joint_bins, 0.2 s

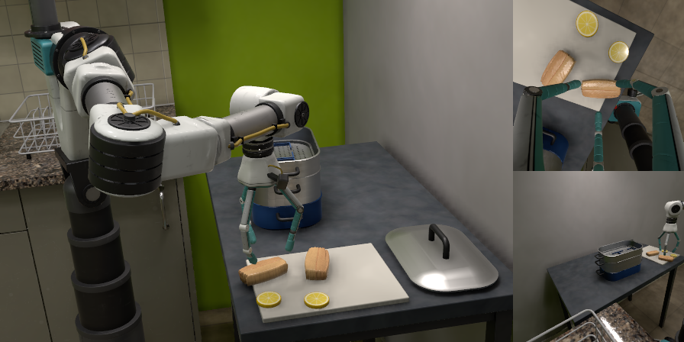R joints 112 106 -121 131 -102 86 54, 256 -393 915, 0 0 -100, -89 45 0, 80, tips 0 -47 199, 40 23 199, -40 23 199. Torso joints 398. Base. Camera -255 -1407 1527, 41 83 -37, 88 -47 -7

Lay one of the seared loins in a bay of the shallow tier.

125 129 126 126 126 123 127 117 128 128 128 128 128 128 128 128 128 128 128 128 128
